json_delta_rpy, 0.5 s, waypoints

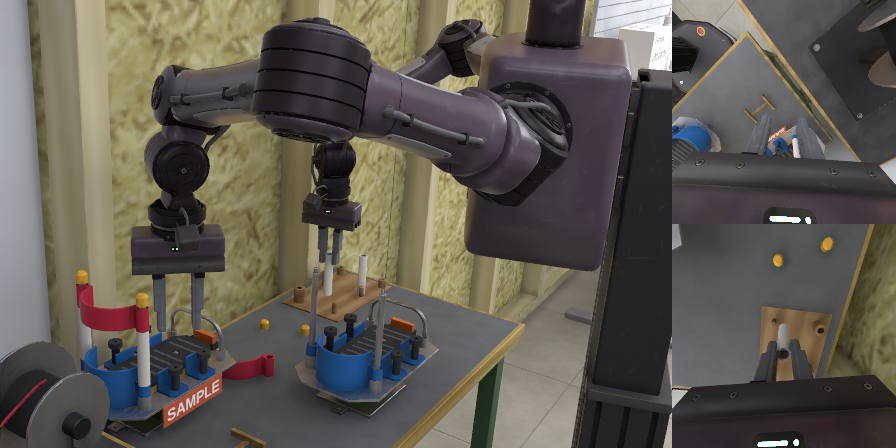R 463 -348 120, 0 0 -100, 100 -7 0, 16. L 465 299 277, 0 -1 -100, 87 50 0, 32. Base. Camera 19 1149 760, 26 -90 -34, -95 -30 5

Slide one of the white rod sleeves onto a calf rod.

{"right": {"position": {"x": -28.4, "y": 129.8, "z": 115.5}, "rotation": {"roll": -0.1, "pitch": 0.3, "yaw": 26.8}, "grip": 0.00}, "left": {"position": {"x": -0.2, "y": 0.5, "z": 0.0}}, "base": {"forward": -0.1, "left": -0.1, "turn_left": 0.0}}
